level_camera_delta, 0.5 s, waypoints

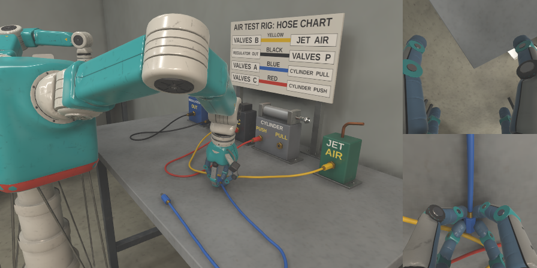R 48 372 717, -3 98 19, -87 -12 49, 15, tips 0 -13 122, 13 0 122, 0 16 122, -16 0 122. L -498 215 1277, 0 100 0, 74 0 -67, 126, tips 0 73 123, 73 0 123, 0 -73 123, -73 0 123. Base. Camera 385, 0 31 95, 100 1 0

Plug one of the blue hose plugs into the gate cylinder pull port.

R522428509501536501485t500525483i468500474m500465473r536500473 L500500500 B500500500
